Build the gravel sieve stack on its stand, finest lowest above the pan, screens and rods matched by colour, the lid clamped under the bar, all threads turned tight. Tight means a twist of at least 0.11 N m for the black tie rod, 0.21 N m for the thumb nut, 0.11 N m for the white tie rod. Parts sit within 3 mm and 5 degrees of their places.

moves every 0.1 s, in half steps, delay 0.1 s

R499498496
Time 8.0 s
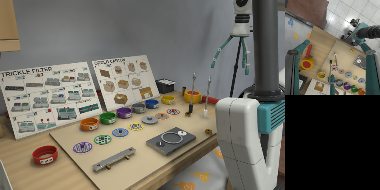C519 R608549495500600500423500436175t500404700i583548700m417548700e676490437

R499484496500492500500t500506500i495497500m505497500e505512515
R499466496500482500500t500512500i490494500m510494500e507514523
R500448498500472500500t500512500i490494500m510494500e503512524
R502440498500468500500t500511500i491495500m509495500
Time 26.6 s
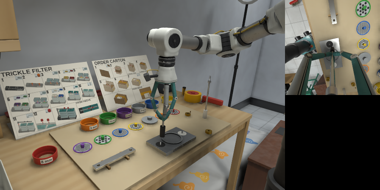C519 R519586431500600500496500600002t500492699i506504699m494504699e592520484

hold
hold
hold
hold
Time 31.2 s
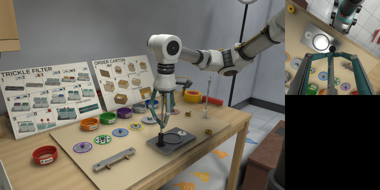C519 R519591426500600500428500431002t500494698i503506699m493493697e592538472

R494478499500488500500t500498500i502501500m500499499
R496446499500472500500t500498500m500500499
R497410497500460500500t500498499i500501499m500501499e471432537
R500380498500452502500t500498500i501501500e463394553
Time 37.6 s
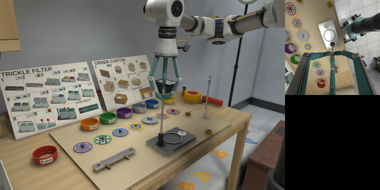C519 R518562426500600500481500402010t500489699i510505699m489506698e582506485

R499498496500578500500
R499496496500562500500
R499496496500556500500i480493492m517485492e505526493
R499496496500548500500e504560479
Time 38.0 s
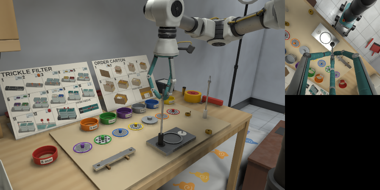C519 R518562426500600500440500420010t500488699i510505699m489506698e581508485

hold
R502498498500516500500
hold
Rm518487491
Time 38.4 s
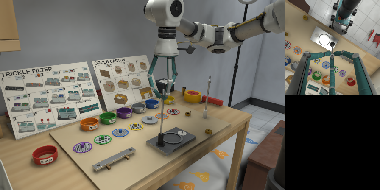C519 R518562426500600499427500432010t500488699i509506698m488505699e581515482

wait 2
Ri482491492m519488491
Rt500508498i490495496m511493496
R500496498502496500500t500501500i499500500m501499500
R499496496502476500500t500499500i501501500m499500500e503468514
R499498496500436500500t500499500i501501500m498500500e505442523
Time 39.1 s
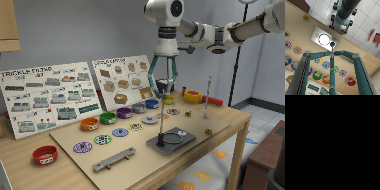C519 R518562426500600500427500431013t500487699i510506699m488506699e582516482

R500498498500396500500t500498500i501501500m498501500
R502498498500372500500t500498500i502501500m498501500e508436525
R502498498500362500500t500498499e506444519
R502498498500358500500i503501500m499501500
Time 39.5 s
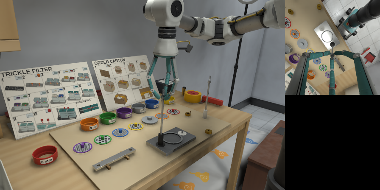C519 R518562426500600500473500404018t500485699i512508699m485506699e581507485

R501498496500358500500t500498500m499502500
R502498498500358500500i502501500
R501498496500358500500i502501500
R501498496500356500500m500501500
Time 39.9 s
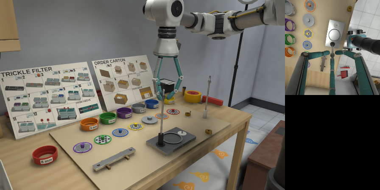C519 R518562426500600500549500413022t500483699i515509699m484508699e581501486

R501498496500356500500
R502498498500358500500
R500498498500358500500e506480507
R500498498500358500500
